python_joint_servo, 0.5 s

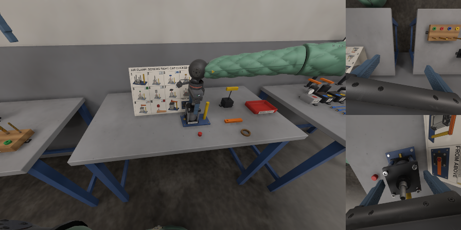R joints 108 34 -107 113 -79 78 -29, 687 -48 111, 0 0 -100, 97 24 0, 95. L joints 12 121 2 100 123 -98 10, 546 656 448, 0 0 -100, 0 100 0, 110. Torso joints 574. Base. Camera 145 13 503, 76 8 -65, 10 -99 0
right.servo_j([1.890, 0.593, -1.873, 1.966, -1.375, 1.359, -0.499])
right.gripper.move(0.095)
left.servo_j([0.212, 2.114, 0.039, 1.746, 2.146, -1.719, 0.172])
left.gripper.move(0.110)
torso.move(0.574)
base.move(0.000, 0.000, 0.000)

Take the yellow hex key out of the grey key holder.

right.servo_j([1.945, 0.655, -1.846, 1.900, -1.309, 1.434, -0.621])
left.servo_j([0.210, 2.115, 0.041, 1.745, 2.147, -1.719, 0.172])
